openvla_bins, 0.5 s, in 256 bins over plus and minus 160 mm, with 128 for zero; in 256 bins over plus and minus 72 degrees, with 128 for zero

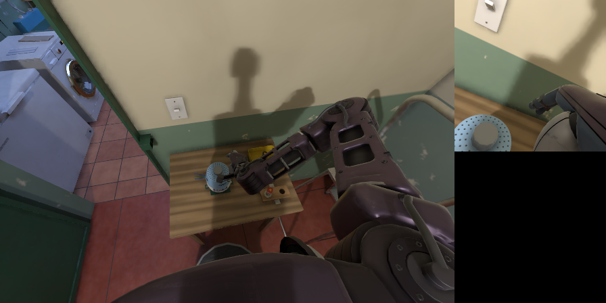R 8 60 644, -27 41 87, 3 -90 43, 81, tips 13 -11 103, 20 88 105, 5 90 105, -8 34 55, -18 33 50. Base. Head -13 56. Camera 796, 0 -57 -82

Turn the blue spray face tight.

135 127 119 133 120 127 255 128 128 128 128 128 128 128 128 128 128 128 128 128 128 128 128 128 128 128 128
